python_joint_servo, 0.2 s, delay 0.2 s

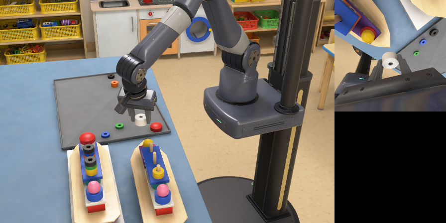R joints -22 42 79 -12 76 -30, 480 122 155, -18 -29 -94, 84 -55 1, 41. Torso joints 517. Base. Camera 794 1232 865, -29 -81 -51, -94 34 0
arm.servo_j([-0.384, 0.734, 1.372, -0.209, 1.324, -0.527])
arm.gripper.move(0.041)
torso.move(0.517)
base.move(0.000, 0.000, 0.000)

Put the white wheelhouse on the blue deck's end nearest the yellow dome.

arm.servo_j([-0.531, 0.756, 1.208, -0.127, 1.496, -0.346])
arm.gripper.move(0.030)
